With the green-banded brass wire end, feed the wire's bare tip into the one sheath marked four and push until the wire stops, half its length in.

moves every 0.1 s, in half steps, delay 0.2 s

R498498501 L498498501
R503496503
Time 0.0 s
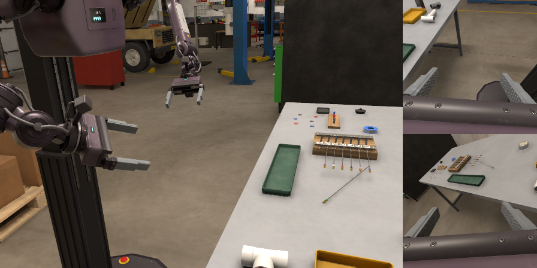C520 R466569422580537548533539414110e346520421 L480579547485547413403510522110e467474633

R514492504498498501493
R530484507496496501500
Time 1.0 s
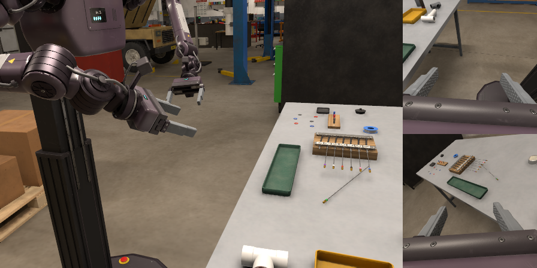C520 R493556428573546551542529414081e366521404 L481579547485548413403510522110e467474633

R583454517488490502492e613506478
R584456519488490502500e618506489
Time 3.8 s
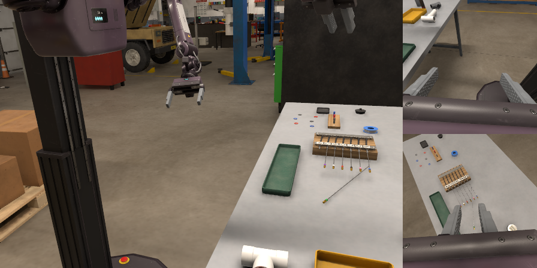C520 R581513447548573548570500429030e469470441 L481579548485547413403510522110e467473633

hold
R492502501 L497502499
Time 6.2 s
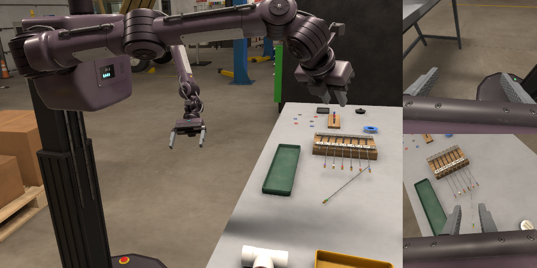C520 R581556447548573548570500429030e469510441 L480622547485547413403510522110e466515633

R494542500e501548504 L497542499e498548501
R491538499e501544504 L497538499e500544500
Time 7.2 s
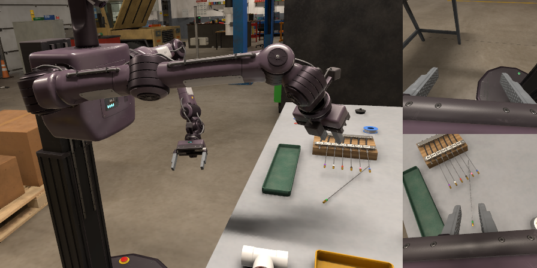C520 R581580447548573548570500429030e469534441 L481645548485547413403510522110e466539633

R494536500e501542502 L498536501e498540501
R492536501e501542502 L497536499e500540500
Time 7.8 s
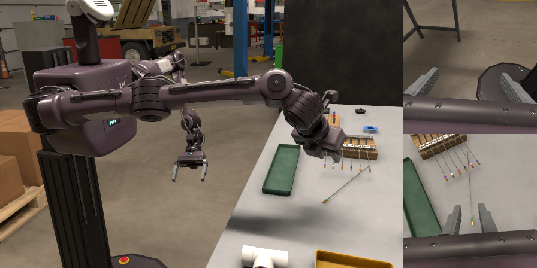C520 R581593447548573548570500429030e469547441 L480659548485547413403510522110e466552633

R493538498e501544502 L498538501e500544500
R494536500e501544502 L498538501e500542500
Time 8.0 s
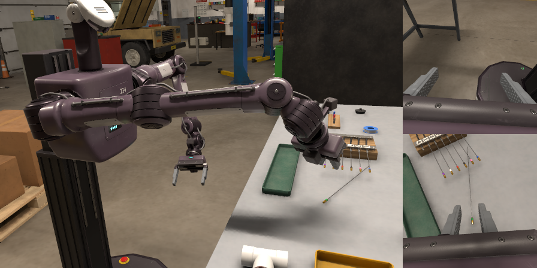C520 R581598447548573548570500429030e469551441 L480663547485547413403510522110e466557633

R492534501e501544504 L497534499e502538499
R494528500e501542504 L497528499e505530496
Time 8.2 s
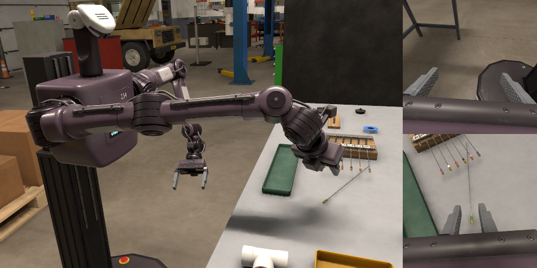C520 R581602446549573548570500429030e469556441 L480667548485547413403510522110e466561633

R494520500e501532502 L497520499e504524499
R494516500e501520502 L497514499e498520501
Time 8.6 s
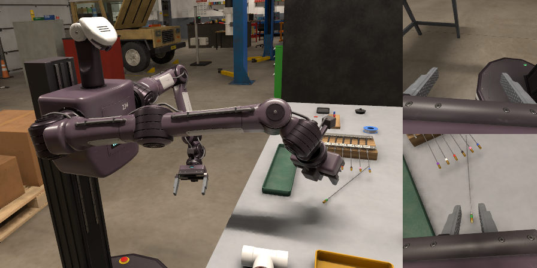C520 R581608447548573548570500429030e469564441 L480673547485547413403510522110e467567633

hold
hold
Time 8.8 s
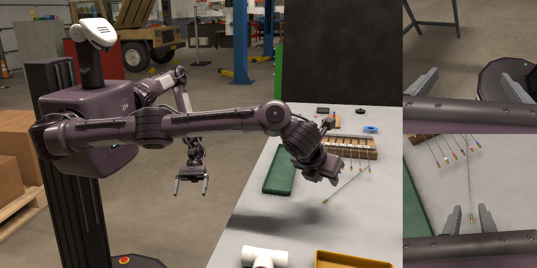C520 R581608447548573548570500429030e469565441 L481674547485547413403510522110e467568633

R493510498
R493520498500500500497e498506486
R493536498e493508473
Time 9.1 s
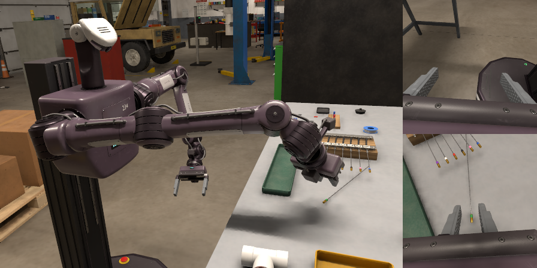C520 R581609447549573548570500429030e469565441 L481674548485547413403510522110e467568633

R492544496
R493540498
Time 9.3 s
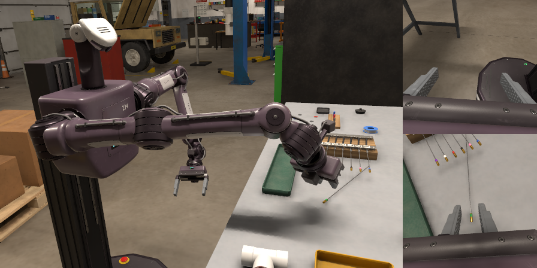C520 R581611447548573548570500429030e469565440 L481674548485547413403510522110e467568633

R494530500499502498493
R494522500
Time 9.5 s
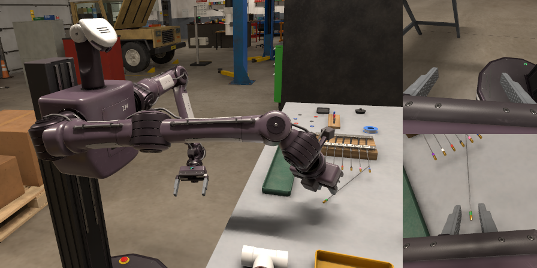C520 R581616446548573548570500429027e468566437 L480674547485547413403510522110e467568633

R493516498
R494510500
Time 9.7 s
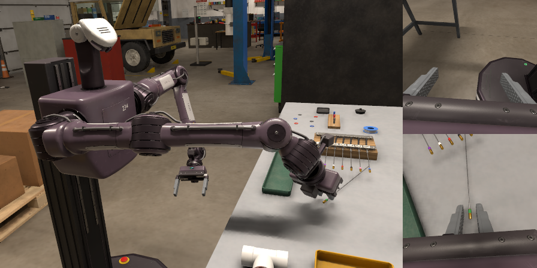C520 R581619446549573547570500428020e468567435 L481674547485547413403510522110e467568633

hold
hold
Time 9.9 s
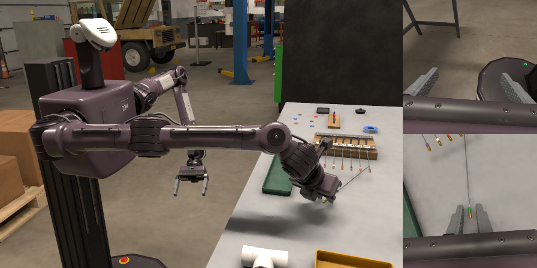C520 R580621446549573547570499428020e468568435 L480674548485547413403510522110e467568633

R494498500502500499480
hold
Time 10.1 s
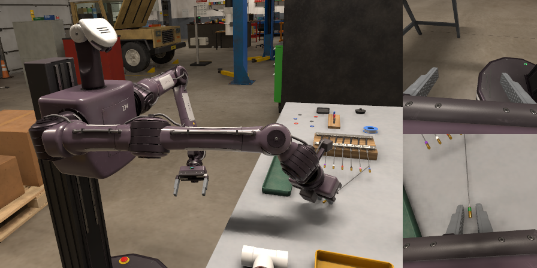C520 R580622446549573547570500428020e468568434 L481674548485547413403510522110e467568633

hold
hold
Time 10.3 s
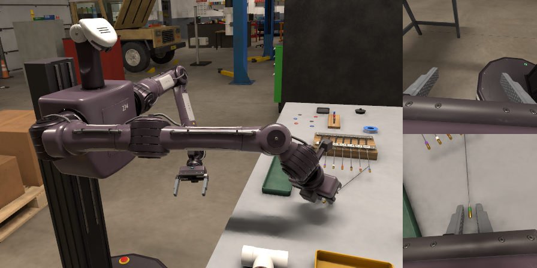C520 R580622446549573547570500428020e468568434 L481674548485547413403510522110e467568633

hold
hold
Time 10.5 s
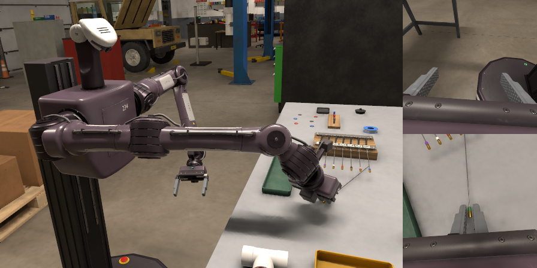C520 R580622446549573548570500428005e468568434 L480674547485547413403510522110e467568633

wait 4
R491498499
R489496499
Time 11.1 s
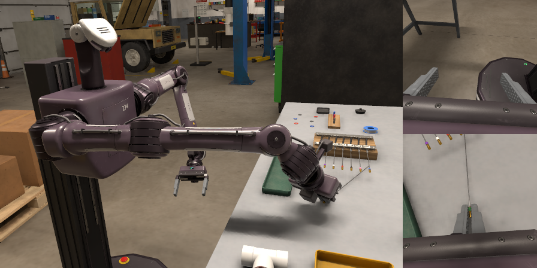C520 R580622446549573548570500428005e468568434 L480674548485547413403510522110e467568633

hold
hold
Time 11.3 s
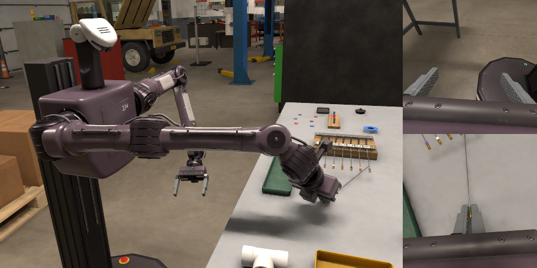C520 R580622446549573548570500428005e467568434 L481674548485547413403510522110e467568633

hold
hold
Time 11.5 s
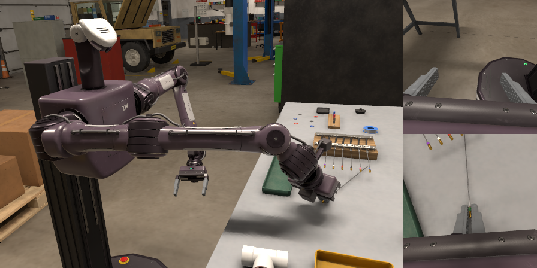C520 R580621446549573548570500428005e467568433 L480674547485547413403510522110e467568633

R494498500
R494496500500498500500
R494492500499496498500
R492488501501496496500
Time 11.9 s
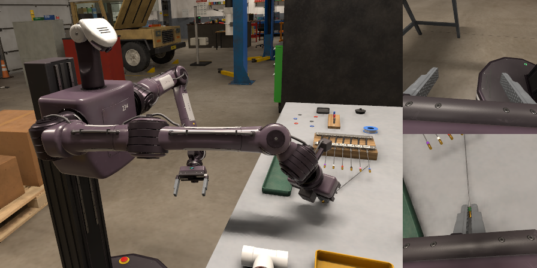C520 R580621446549573548570500428005e467568433 L481674548485547413403510522110e467568633

R489486499501492496500
R487486500500488494500
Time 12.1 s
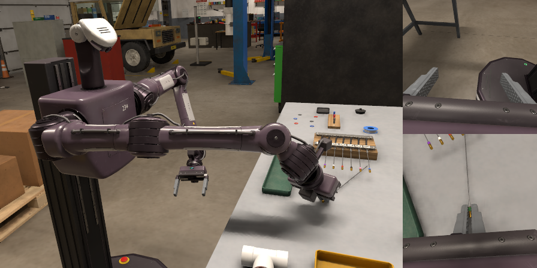C520 R580621446549573548571499430005e467567432 L481674548485547413403510522110e467568633

R486490502497484490500
R481492500494480489500
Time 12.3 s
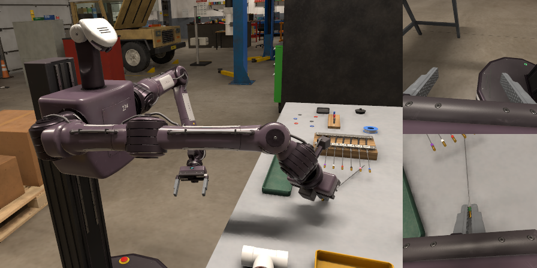C520 R579620446549572550572498431005e467567432 L480674548485547413403510522110e467568633

R479492499492478488500
R477494499491476486500
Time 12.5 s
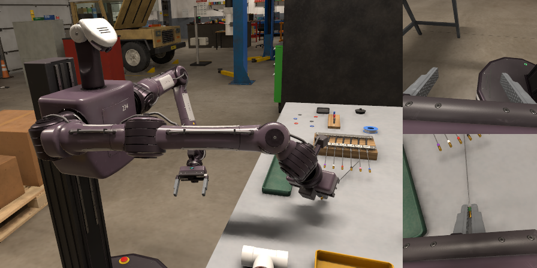C520 R578619446548571552576495435005e466566430 L480674548485547413403510522110e467568633

R475494500491474486500
R477492499492474488500
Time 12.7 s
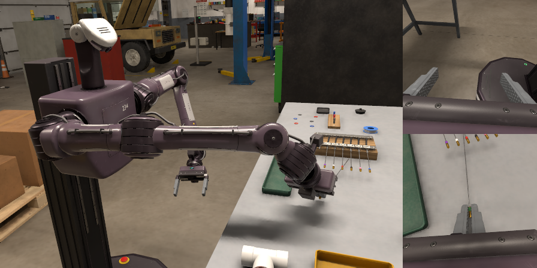C520 R576618446547570553581490442005e464565427 L481674548485547413403510522110e467568633

R479486499490476489500
R481482500491480490500
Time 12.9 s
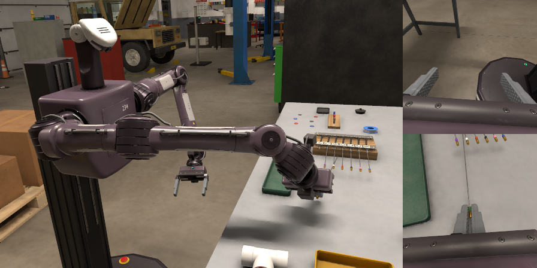C520 R574617446545570556587482453005e462563423 L480674547485547413403510522110e467568633

R485474499492486494500
R491466499492492496500
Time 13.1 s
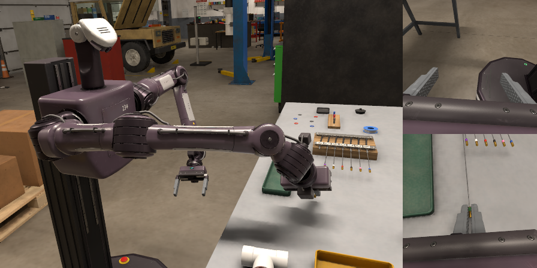C520 R572616446543570557589478460005e462562423 L481674547485547413403510522110e467568633

R494464500493496498500
R496464499496498499500
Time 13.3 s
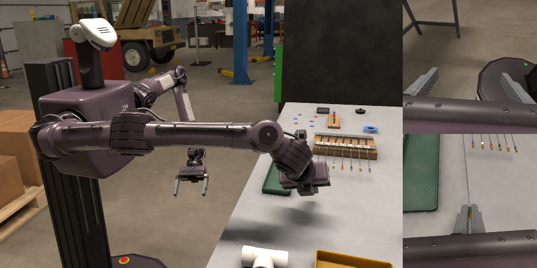C520 R571614446542571557590474466005e461560422 L480674548485547413403510522110e467568633

R497472499
R497480499498500501500
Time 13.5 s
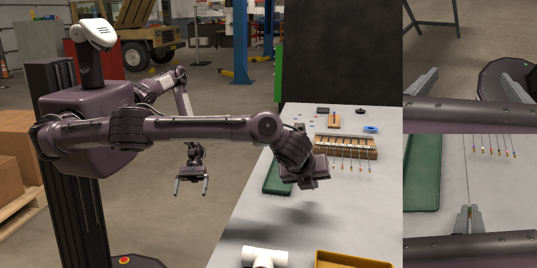C520 R571609446541572556591473468005e461557424 L480674548485547413403510522110e467568633

R496488499
R496492499
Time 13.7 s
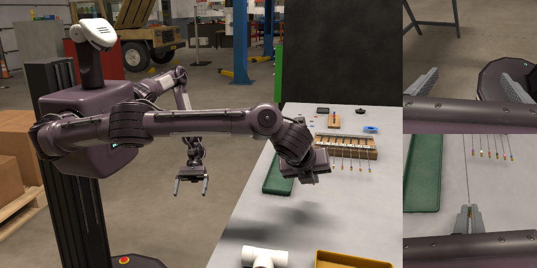C520 R571607446541572556591472469005e461556424 L480674548485547413403510522110e467568633

hold
hold
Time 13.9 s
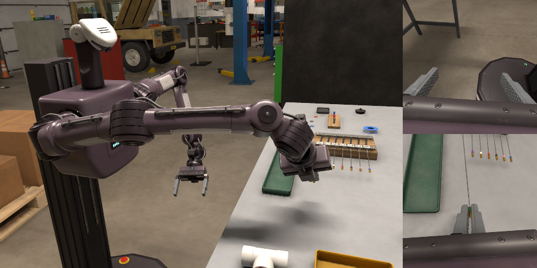C520 R571605446541573555591472469005e461555425 L481674548485547413403510522110e467568633

hold
hold
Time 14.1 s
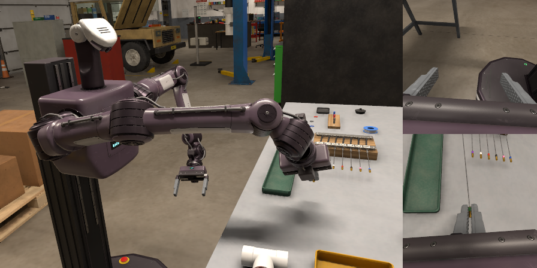C520 R571605446541573555591472469005e461555425 L480674547485547413403510522110e467568633

hold
hold
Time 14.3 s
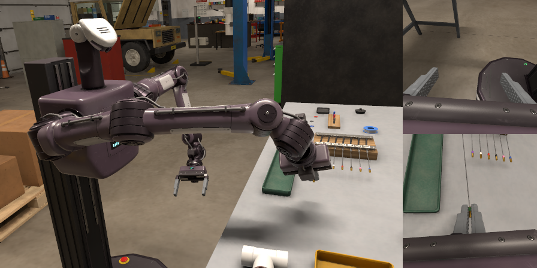C520 R571605446541573555591473469005e461555425 L480674547485547413403510522110e467568633

hold
hold
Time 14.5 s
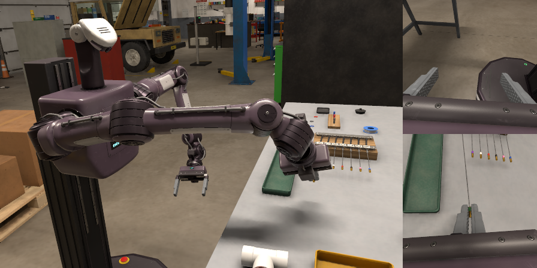C520 R571605446541573555591472469005e461555425 L480674548485547413403510522110e467568633

hold
hold
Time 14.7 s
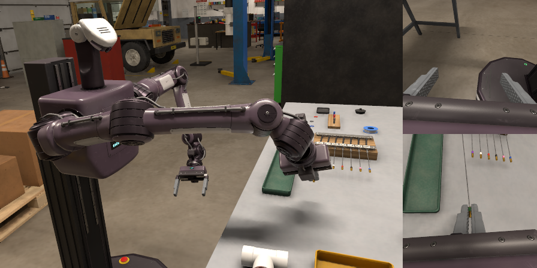C520 R571605446541573555591472469005e461555425 L480674548485547413403510522110e467568633

hold
hold
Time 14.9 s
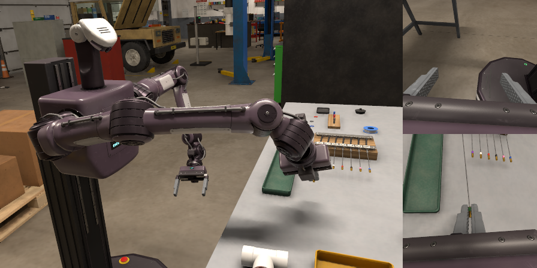C520 R571605446541573555591473469005e461555425 L480674548485547413403510522110e467568633

hold
hold
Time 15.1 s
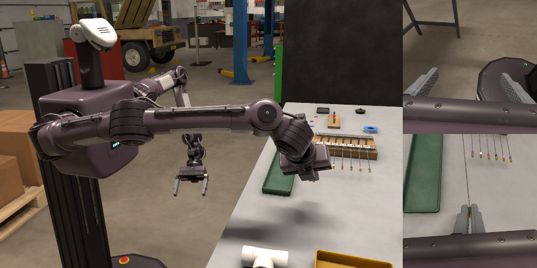C520 R571605446541573555591473469005e461555425 L480674548485547413403510522110e467568633

hold
R498498501
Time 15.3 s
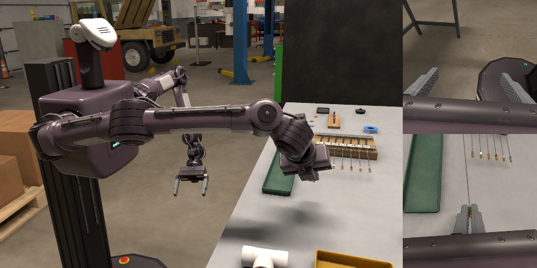C520 R571605446541573555591473469005e461555425 L480674548485547413403510522110e467568633

R501500502
R501504504
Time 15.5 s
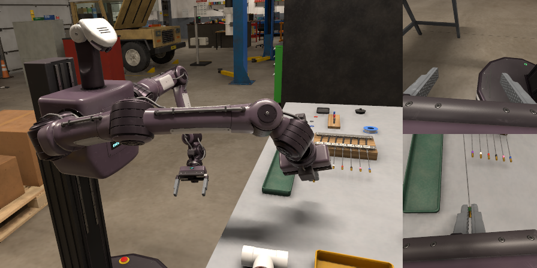C520 R571605446541573555591473469005e461555425 L480674548485547413403510522110e467568633

R502506506
R505506509
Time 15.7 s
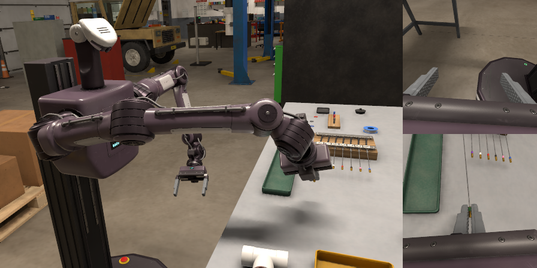C520 R571605446541573555591472469005e462556426 L480674548485547413403510522110e467568633

R505506509
R503506510
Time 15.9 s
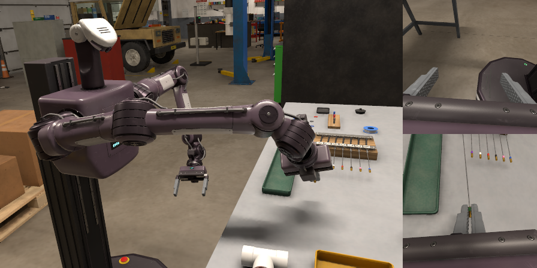C520 R572606447541573555591473469005e462556426 L481674548485547413403510522110e467568633

R502502508
R500500506
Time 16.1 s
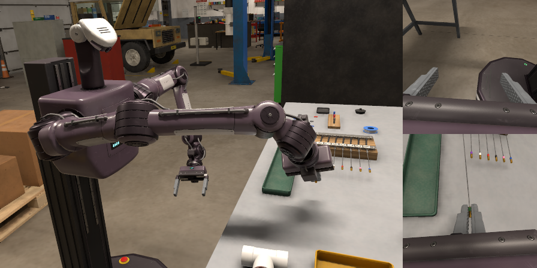C520 R573607448541573555591473469005e463557428 L481674548485547413403510522110e467568633

hold
R496498501
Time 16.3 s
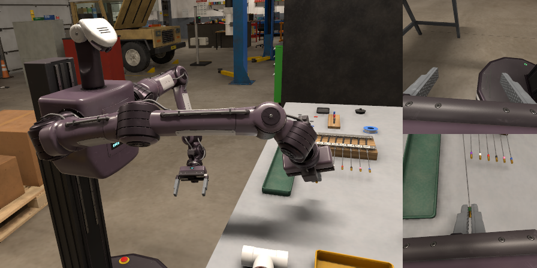C520 R574607449541573555591473469005e464558429 L481674548485547413403510522110e467568633

hold
hold
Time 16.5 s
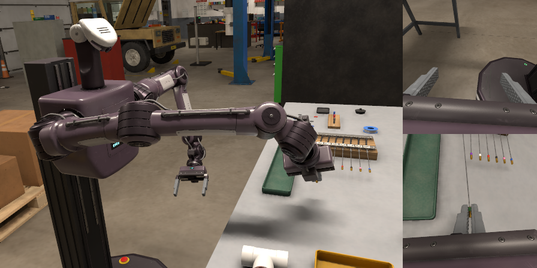C520 R574608449541573555591473469005e464558429 L480674548485547413403510522110e467568633

hold
hold
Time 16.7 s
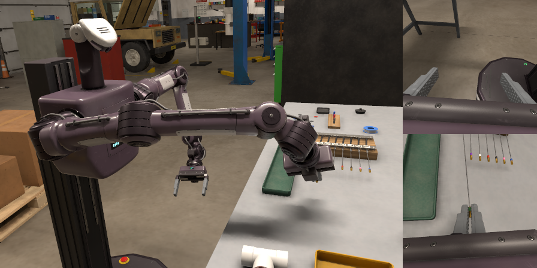C520 R574607449541573555591473469005e464558429 L480674547485547413403510522110e467568633

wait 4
R498498501
hold
R498498501
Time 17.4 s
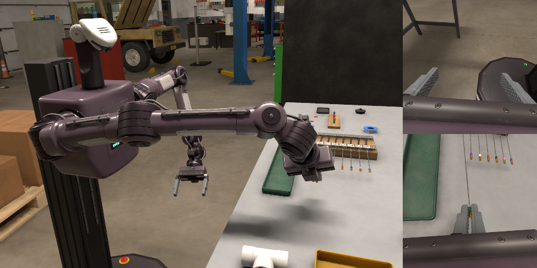C520 R574607449541573555591473469005e464558429 L480674548485547413403510522110e467568633

R498496501
hold
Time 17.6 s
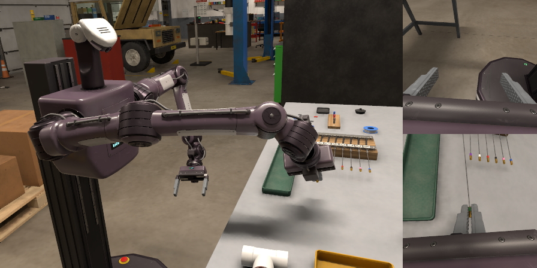C520 R574607450541573555591472469005e464558430 L480674548485547413403510522110e467568633

R496498501
R496498501
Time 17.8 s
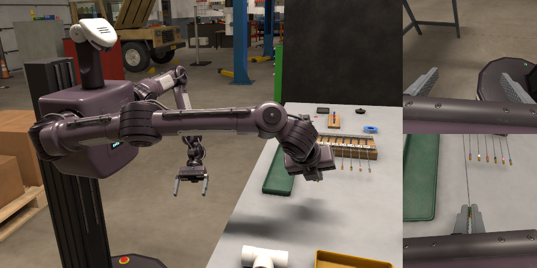C520 R575607450541573555591472469005e465558431 L481674548485547413403510522110e467568633

hold
hold
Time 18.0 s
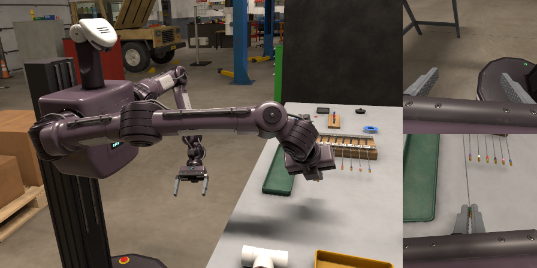C520 R575607450541573555591472469005e465558431 L480674548485547413403510522110e467568633

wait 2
R497498503
R497500505
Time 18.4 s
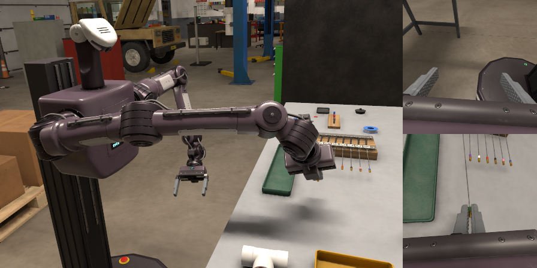C520 R575607450541573555591473469005e465558431 L480674548485547413403510522110e467568633

R498502507
R497504505501500497500
